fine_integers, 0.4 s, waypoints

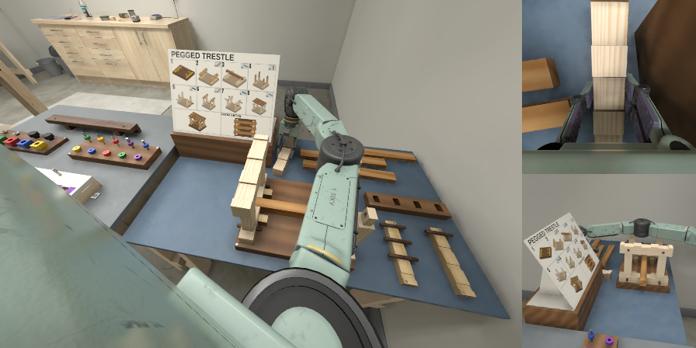R 802 261 30, -25 -5 -97, -19 98 0, 44. Base. Head 31 49. Camera 223 41 574, 56 34 -75, 52 -85 0
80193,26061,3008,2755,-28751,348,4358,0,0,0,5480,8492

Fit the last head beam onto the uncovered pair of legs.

79551,25444,17116,1245,-28869,136,3173,-1,-1,-1,5471,8492
